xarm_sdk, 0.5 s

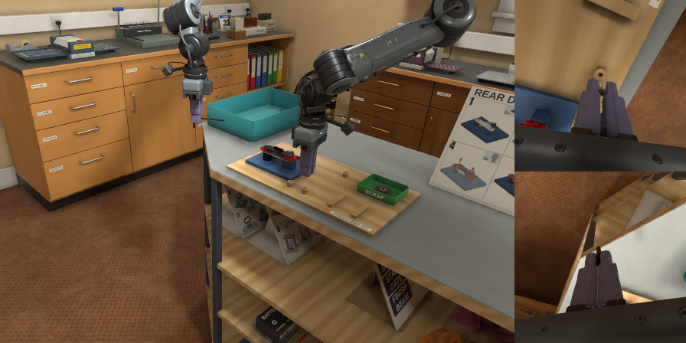R 490 -225 992, 0 0 -100, -85 -52 0, 4. L 447 145 939, 0 0 -100, 99 14 0, 8. Base. Camera 1254 641 1409, -69 -56 -46, -65 76 4
right.set_servo_cartesian([490.3, -224.6, 991.7, -179.8, 0.2, -58.5])
right.set_gripper_position(39)
left.set_servo_cartesian([446.8, 144.6, 938.5, 179.8, 0.1, 98.2])
left.set_gripper_position(75)
base.move(0.0, 0.0, 0.0)

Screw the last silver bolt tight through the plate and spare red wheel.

right.set_servo_cartesian([490.3, -224.8, 991.9, -179.8, 0.2, -58.5])
right.set_gripper_position(0)
left.set_servo_cartesian([425.9, 112.2, 969.3, 180.1, -0.1, 144.2])
left.set_gripper_position(0)
